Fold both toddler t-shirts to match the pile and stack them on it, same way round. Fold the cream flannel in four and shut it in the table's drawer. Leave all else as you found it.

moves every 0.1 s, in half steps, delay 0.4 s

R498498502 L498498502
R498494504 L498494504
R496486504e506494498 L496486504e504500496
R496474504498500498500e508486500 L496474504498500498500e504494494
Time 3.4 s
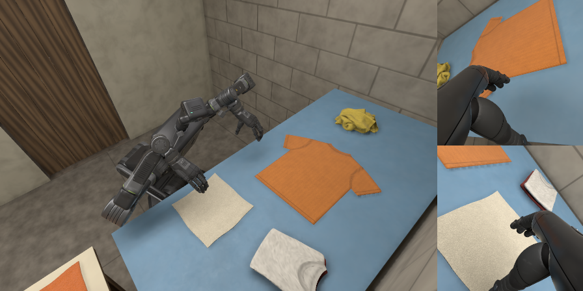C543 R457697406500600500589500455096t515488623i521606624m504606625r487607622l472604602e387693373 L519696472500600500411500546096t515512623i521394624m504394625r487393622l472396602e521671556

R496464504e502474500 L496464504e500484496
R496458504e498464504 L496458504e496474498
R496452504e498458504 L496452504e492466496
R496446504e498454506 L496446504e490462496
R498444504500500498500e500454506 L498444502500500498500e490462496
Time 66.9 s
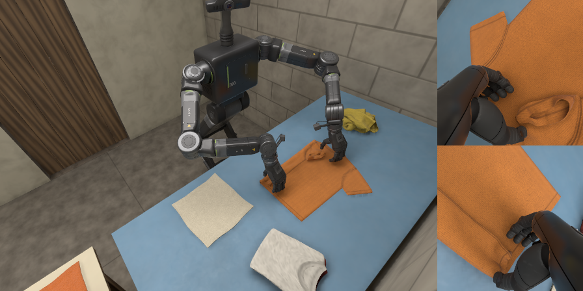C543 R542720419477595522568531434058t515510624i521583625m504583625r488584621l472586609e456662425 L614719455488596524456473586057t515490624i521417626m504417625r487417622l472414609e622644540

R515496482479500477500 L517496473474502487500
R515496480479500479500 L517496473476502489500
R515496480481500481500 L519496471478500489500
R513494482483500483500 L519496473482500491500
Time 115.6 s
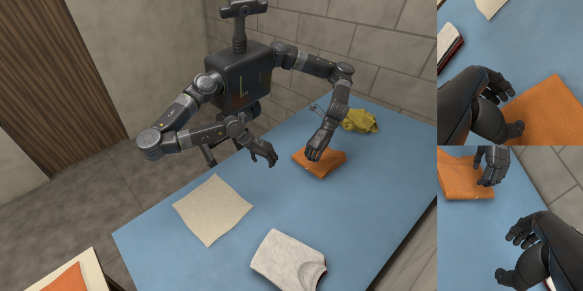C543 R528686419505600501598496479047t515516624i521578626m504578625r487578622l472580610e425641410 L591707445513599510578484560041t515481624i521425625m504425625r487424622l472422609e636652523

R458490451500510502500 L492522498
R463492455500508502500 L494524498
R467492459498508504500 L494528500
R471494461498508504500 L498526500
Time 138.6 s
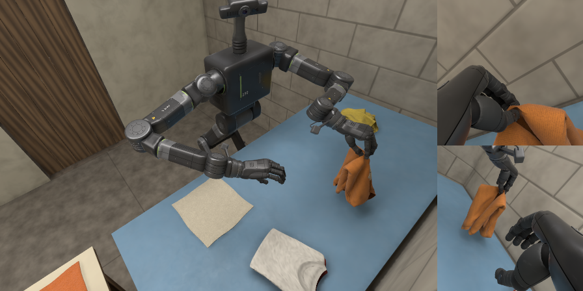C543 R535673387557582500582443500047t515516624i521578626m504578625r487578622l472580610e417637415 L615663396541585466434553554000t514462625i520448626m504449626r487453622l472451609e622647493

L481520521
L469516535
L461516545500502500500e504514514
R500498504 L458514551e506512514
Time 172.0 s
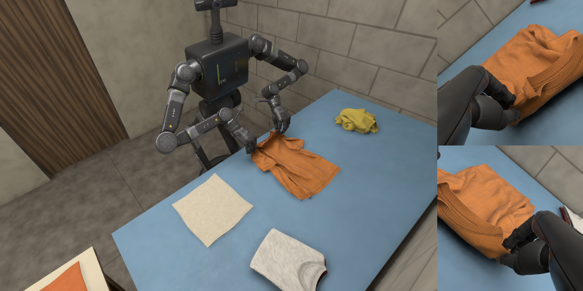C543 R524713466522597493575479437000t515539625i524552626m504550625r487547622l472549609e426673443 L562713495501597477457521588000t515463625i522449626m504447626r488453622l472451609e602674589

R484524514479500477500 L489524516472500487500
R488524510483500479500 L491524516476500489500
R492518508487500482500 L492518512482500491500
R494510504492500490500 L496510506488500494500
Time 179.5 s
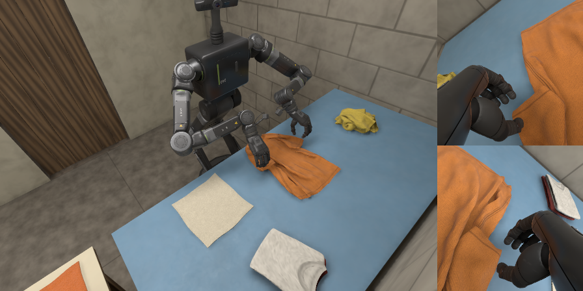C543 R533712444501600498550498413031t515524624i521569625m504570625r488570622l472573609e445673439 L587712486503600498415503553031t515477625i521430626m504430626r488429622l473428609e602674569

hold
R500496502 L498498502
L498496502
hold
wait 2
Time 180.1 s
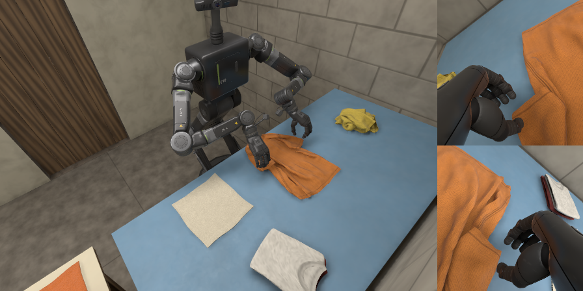C543 R533712444501600498549497413031t515524624i521569625m504570625r488570622l472573609e445673439 L586712486503600498415503553031t515477625i521430626m504430626r488429622l473428609e602675569

R500506502 L498506500500498500500
R504516504498504498500 L498516500500496500500
R508528506498506498500 L498526500500494500500
R510532506498508500500e514514510 L498532498500494500500
R510534506498508500500e516514509 L498534498500492498500
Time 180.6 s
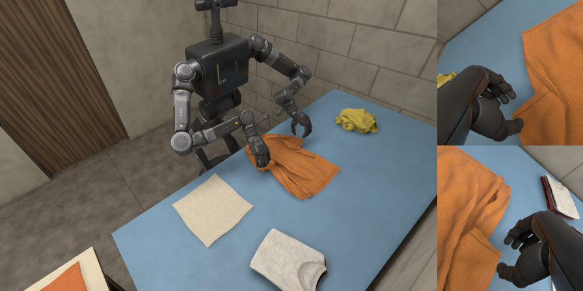C543 R533713444501600497549497413031t515524624i521569625m504570625r488570622l472573609e446673439 L586713486503600498415503552031t515477625i521430626m504430626r488429622l473428609e602675569

R510532506498508498500e516516511 L496534496500492498500
R508530506500508498500e512516512 L498528498498494498500
R506522506500506500500 L498522498498496500500
R502512504 L498512500
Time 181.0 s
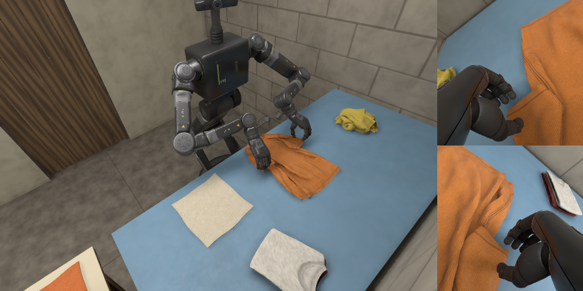C543 R535718445502600496545496411031t515524624i521569625m504570625r488570622l472573609e448676441 L586718486503600499413503549031t515477625i521430626m504430626r488429622l473428609e600677569

R500504502 L498504500500498500500
hold
hold
hold
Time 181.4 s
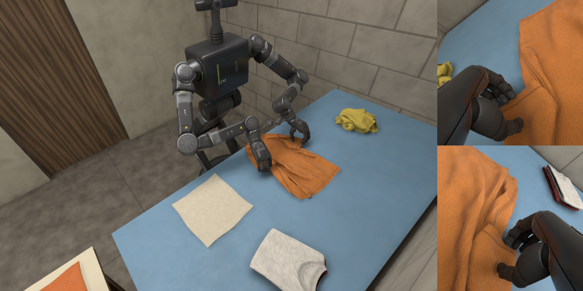C543 R536723446502600496541496409031t515524624i521569625m504570625r488570622l472573609e450678443 L586723485503600498411504546031t515477625i521430626m504430626r488429622l473428609e598680568

hold
R498500502 L500500500
R498502500
L498502500
R500502500 L498502502
R500502502 L500504502
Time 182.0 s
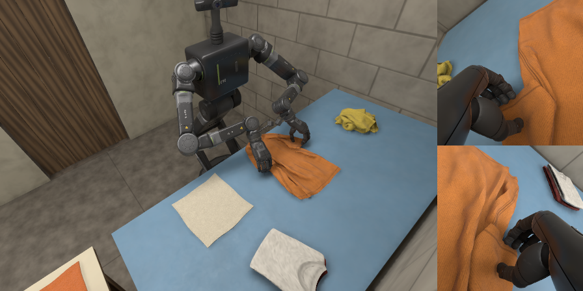C543 R536723446502600496541496409031t515524624i521569625m504570625r488570622l472573609e450678443 L586724485504600498411504545031t515477625i521430626m504430626r488429622l473428609e598680568

R500504502 L500504502
hold
Rt500499501 L498504500
L500502500
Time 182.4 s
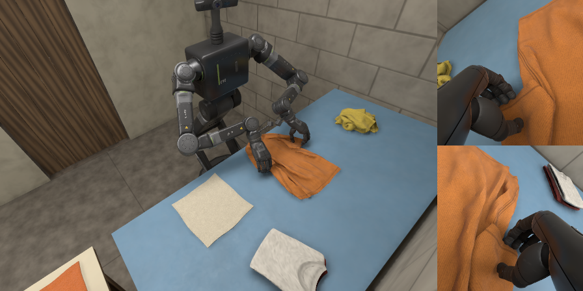C543 R536724446502600496541496409031t515524624i521569625m504570625r488570622l472573609e450679443 L586724485504600498411504545031t515477625i521430626m504430626r488429622l473428609e598680568

hold
L500502502
Lt501500500
Rt500498500 Lt501499499
hold
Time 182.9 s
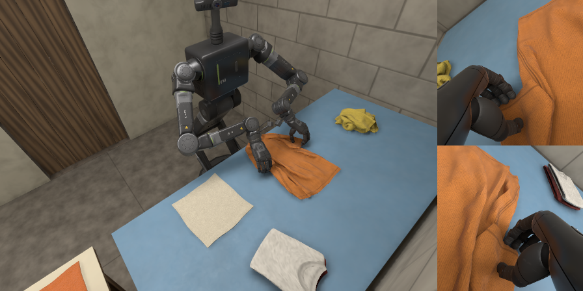C543 R536724446502600496541496409030t515525625i521569625m504570625r488570622l472573609e450679443 L586724485504600498411504545031t515476625i521430626m504430626r488429622l473428609e598680568

hold
Rt500498500
Rt500501500i500499500m500499500r500498500l500498500 Li500503500m500502500r500502500l500501500
R498502502t500504500i500496500m500495500r500494500l500495500 Lt500497501i500506500m500506500r500505500l500505500
Rl500495500 L498502502i500506500r500505500
R496502504t500504500i500496500m500495500r500494500l500495500 L496502502t500496501i500506500m500506500r500505500l500505500
Rt500504500i500496500m500495500r500494500l500495500 L496502502t500495500i500506500m500506500r500505500l500505500
R498502504t500504500i500496500m500495500r500494500l500495500 L496504502t500494500i500506500m500506500r500505500l500505500
R498502504t500504500i500495500m500495500r500494500l500494500 L496504502t500494500i500506500m500506500r500505500l500505500
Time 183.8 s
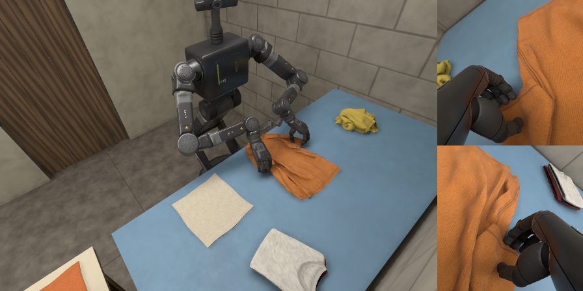C543 R536724446502600496541496409027t515526624i521567625m504567625r488566622l472570609e450679443 L586725485504600498411504545026t515476624i521434626m504434626r488433622l473431609e598680568

R498502504t500504500i500495500m500495500r500494500l500494500 L494502504t500494500i500507500m500506500r500505500l500505500
R496502504t500505500i500495500m500495500r500494500l500494500 Lt500493500i500507500m500506500r500505500l500506500
Rt500505500i500495500m500495500r500494499l501494500 L496504502t500493499i500507499m500506499r500505500l500506500
R496504504t500505500i500495500m500495500r500494499l501494500 L496504502t500493499i500508498m500506499r500506500l500506500
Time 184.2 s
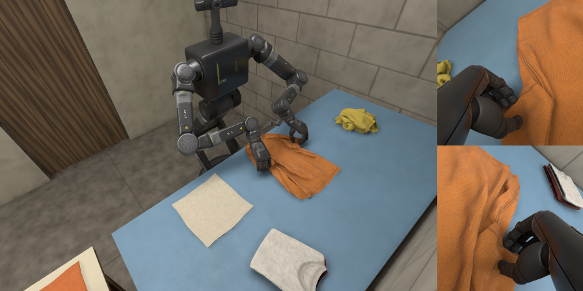C543 R536724447502600496542496409017t515530624i521562625m504561625r488559622l472563609e450679443 L585725485504600498411504545014t515471625i521441626m504441626r488439622l473437609e597681568

R498502502t500506500i500495500m500495500r500495500l500494500 Lt500493499m500506499r500506500l500506500
Rt500506500i500494500m500494500r500496500l500494500 Lt501493500m500505500r500506500l500506500
Rt500507499i500493499m500494499 L498502502t501492498i499505498m500502499r500505500
Rt500503499i500492498m500494499 Lt502485495i499509497m501504498
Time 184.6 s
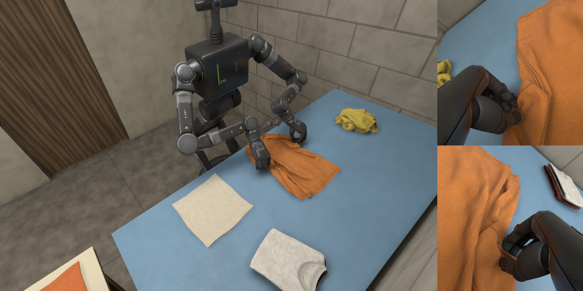C543 R536724447502600496542495409007t515534625i521557626m504555626r488552622l472556609e450679444 L584725486504600498411504545002t515465625i521448626m504448626r488445622l472444609e597681568

Rt501510497i499494498m500496498 L498504502t502479492i499513495m501506497
Rt501517495i499492497m501495497
Rt502523492i498490496m501494496
R498502502
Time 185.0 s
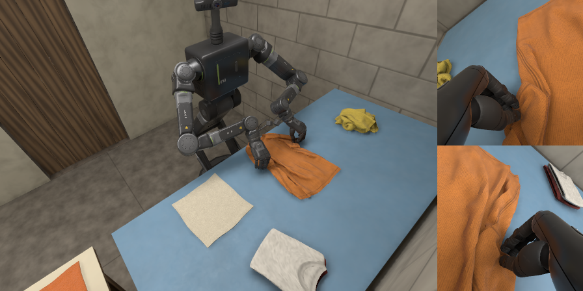C543 R536724447502600496541495409002t515536626i522552626m504552627r488547622l472549610e450679444 L584724486504600498411504545000t515463625i521449626m503450626r487452622l472450610e597681568

hold
hold
hold
R498500500500502500500 L498502502
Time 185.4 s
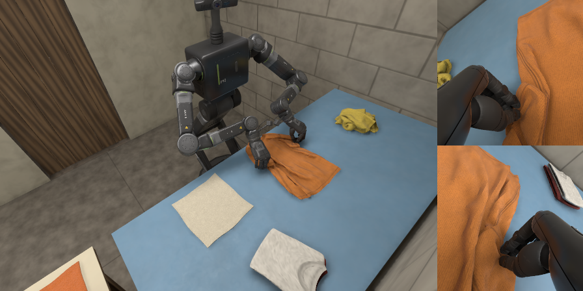C543 R536724447502600496541495409000t515536625i520550625m504552626r488547621l472549609e450679444 L584725486504600498411505545000t515462625i524451625m504451626r487453622l472451610e597681568

R492492498502506500500 L502492504502496502500
R488484496504510500500 L504482508502494504500
R482474495506514500500 L506472512502490506500
R478468493508516502500 L508466516502486508500
R474468491510520502500 L511466520502484510500
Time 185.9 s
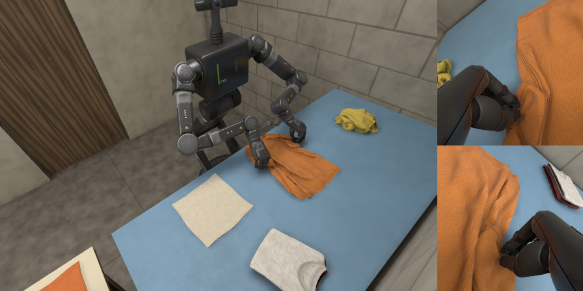C543 R535724447502600496540496408000t514536625i520550625m504552626r488547621l472549609e450679444 L584724486504600498410504544000t515462625i524451625m504452626r487453622l472451610e597681568

R472470489510522502500 L513470524502482510500
R466482489510524502500 L515482528502480510500
R462490491510524504500 L515492530502480512500
R460498491512526504500 L515498534504480512500
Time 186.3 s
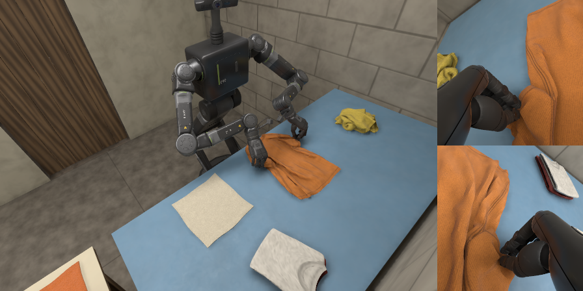C543 R531718446501600501530501405000t514536625i520550625m504552626r488547621l472549609e448678443 L586719489498600500407499536000t514462625i524451625m504452626r487453622l472451610e598680569

R458500489512526502500 L515500536504480512500
R456506491512524502500e470498501 L513504538504480510500e505494528
R456508493510522502500e470498501 L513508540502482510500
R458510493510522502500e470500503 L513510538502484510500
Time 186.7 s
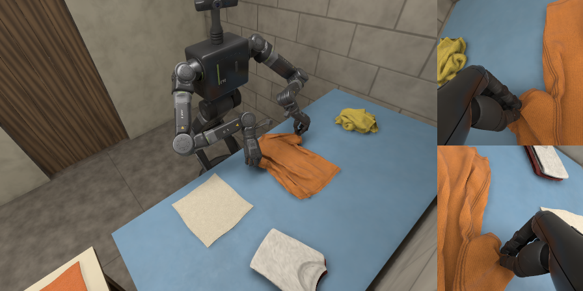C543 R524716444501600509513509401000t514536625i520550625m504552626r488547621l472549609e445679443 L589716495490600501403490523000t514462625i524451625m504452626r487453622l472451610e599679572

R462514495510520502500e472502505 L513512536502484508500
R466514495508516502500 L509514532502486508500
R472514497506512502500 L507514526502490506500
R482508499 L504508516
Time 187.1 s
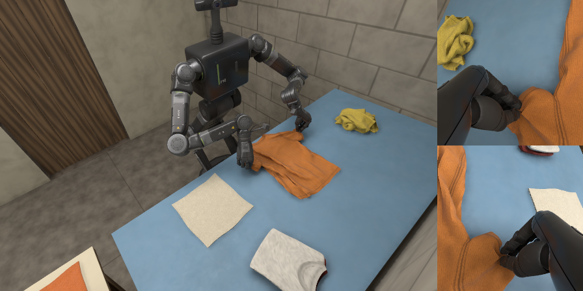C543 R516718443502599516497516401000t514536625i520550625m504552626r488547621l472549609e439679444 L592718502483599501402483511000t514462625i524451625m504452626r487453622l472451610e600678578

hold
R500498500500502500500
hold
hold
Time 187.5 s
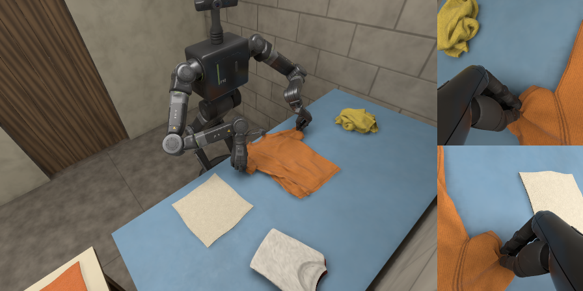C543 R510721442503598520489521403000t514536625i520550625m504552626r488547621l472549609e434679445 L593721507479598501402479504000t514462625i524451625m504452626r487453622l472451610e600678583

hold
hold
R498500496 L504500500500498500500
R500502490 L510502498
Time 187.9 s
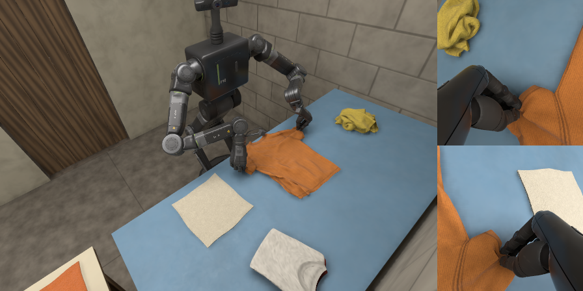C543 R510720442503598521488521403000t514536625i520550625m504552626r488547621l472549609e435679445 L593721507479598501402479504000t514462625i524451625m504452626r487453622l472451610e600678583

R499504482 L516502496
R499504480500498500500 L518502495498500500500
R499502482 L518502497
R500502484 L514502498
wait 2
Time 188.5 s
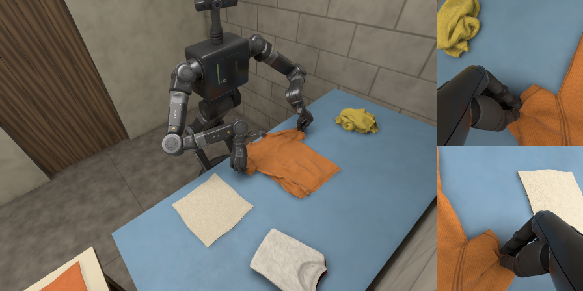C543 R510721440503598521488521403000t514536625i520550625m504552626r488547621l472549609e434678444 L595721507479598501402479503000t514462625i524451625m504452626r487453622l472451610e600678583

hold
hold
R498498500496500500500t503520493i500492497m500495497r500501500l500501500 L500498500500500496500t502483494i497509497m500504498r500499500l500499500
R498496498494500500500t502509496i501503500m500503499r499509501l499505500 L502498500500500494500t502494497i497500499m500495499r499492500l498492501
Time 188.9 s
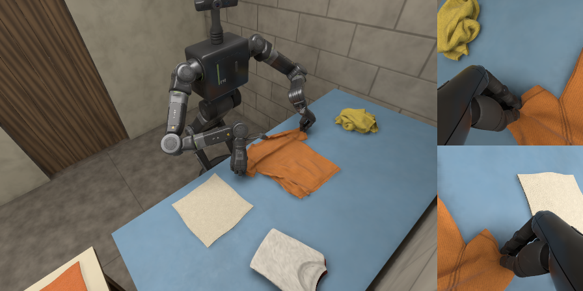C543 R510722438502598521489521403000t514536625i520550625m504552626r488547621l472549609e433678444 L598722506479598501402479503000t514462625i524451625m504452626r487453622l472451610e600677584

R500496498492500500500t501493499i501515501m500516501r499517501l498518501 L502496500500500492500t501509499i498485501m500483500r499481501l498480501
R500494496490500502500t501486499i500521500m500519499r499526502l500524500 L504496500500500490500t501516499i498480500m501479500r500481500l500478500
R500494498490500502500t500483500i500520499m500516499r501518500l501518500 L504496500500500488500t501517500i499479500l501486499
R500496498490500500500t500490500i500511499r501509499 L502496500500500488500t500510500i499487499m500491500r501491499l501493499
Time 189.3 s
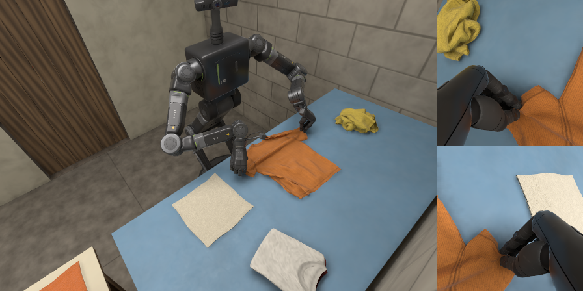C543 R510722437502598519489519402000t514536625i521550625m504553626r488549622l472550609e433678444 L598722506481598500402481503000t514462625i523451625m503451625r487451622l472449610e600677583

R498496498490500500500m500502500l501503499 L502496500500500490500i500495500l501496499
R498496498492500500500 L502496500500500492500r500496500
hold
Rl500501500
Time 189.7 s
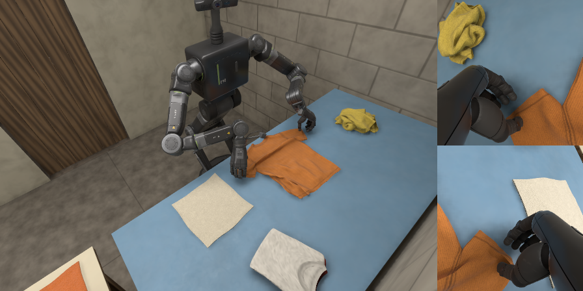C543 R510721436502599511488511401036t515522624i521572626m504572625r488572622l472573610e434678444 L599721506489599500401489503034t515478624i521428626m504429625r487430622l472427610e600678583

hold
hold
R496496488494498500500 L512494502500502494500
R493492476488496502500 L524490501500506488500
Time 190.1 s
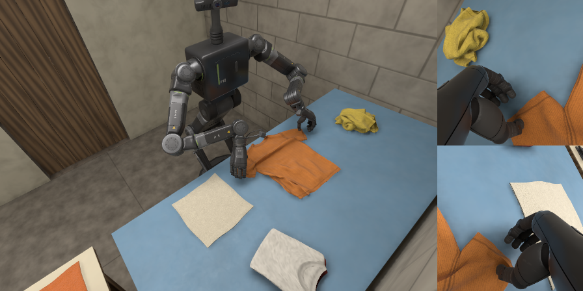C543 R510721436501600509488509401036t515521624i521572625m504572625r488572622l472575609e435678444 L599721506492600500400492503035t515479624i521428626m504428625r487428622l472425609e600678582

R493486468482492503500 L532484501499510482500
R497482468480490503500 L532482497499510480500
R505478470482490501500 L528476489499512482500
R515472474486490500500 L519472477500512486500
R529464481492490500500 L511464466500512494500
R540460489498492500500 L501458458500512498500
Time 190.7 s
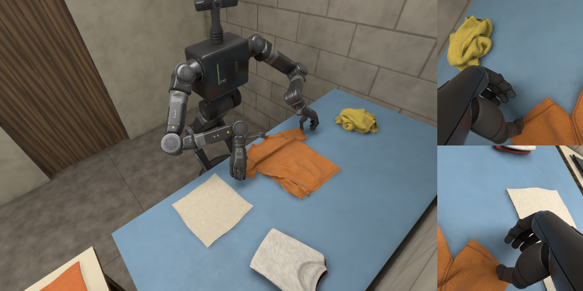C543 R509719431500600500492500400036t515521624i521572625m504572625r488572622l472575609e433676443 L605719506500600500400500508035t515479624i521428626m504428625r487428622l472425609e602675584

R550458494502492500500e548486485 L492458450500512502500e509488456
R556462500502492500500 L486462444500512502500
R558474502502492500500 L486474442500512502500
R556488502502492500500 L486488442500512502500
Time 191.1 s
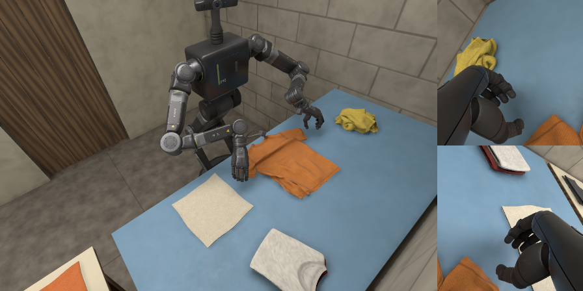C543 R513713426500600492499492400036t515521624i521572625m504572625r488572622l472575609e437674440 L608713501508600499402508516035t515479624i521428626m504428625r487428622l472425609e603674580

R556496502502492500500 L488496444500512502500
R556498506502492500500 L488498446500512502500
R554502508502492500500 L488500448498510502500
R550504508502494500500 L486504450498510502500
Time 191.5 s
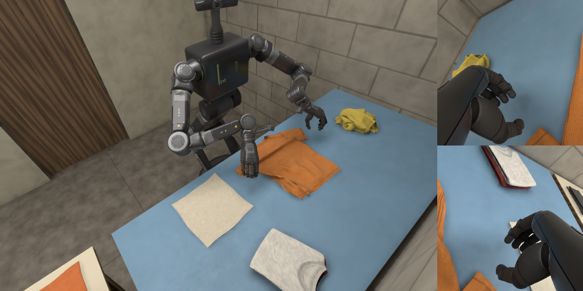C543 R524707425500600494504494400036t515521624i521572625m504572625r488572622l472575609e447672439 L606707490506600499403506524035t515479624i521428626m504428625r487428622l472425609e603673569

R546504509502494498500 L485504452500510502500
R544506511502494498500 L487504456500508502500
R536506509e532496503 L489506462500506502500
R530506507500496500500 L489506470500506500500
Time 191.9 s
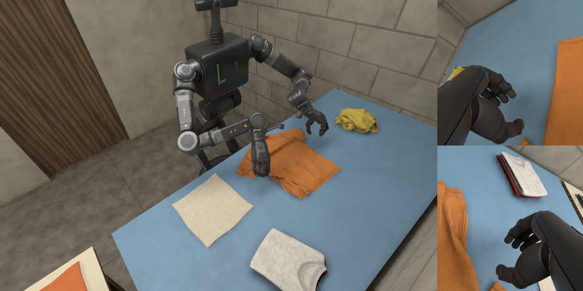C543 R535708426499600495510495401036t515521624i521572625m504572625r488572622l472575609e457673440 L604708479504600499405505531035t515479624i521428626m504428625r487428622l472425609e601674561

R518502503 L493502482
R506500504
L498498500498500500500
hold
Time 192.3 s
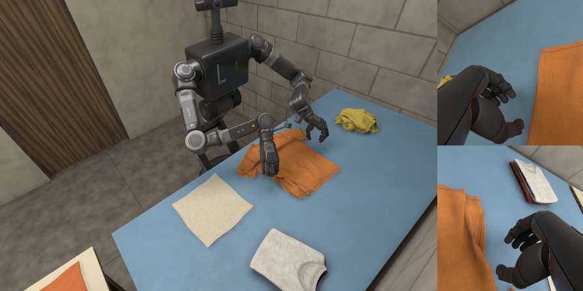C543 R544709428500600496513496401036t515521624i521572625m504572625r488572622l472575609e463673441 L601709470503600499407503536035t515479624i521428626m504428625r487428622l472425609e599674555

hold
B503500500
B514500500
B528500500
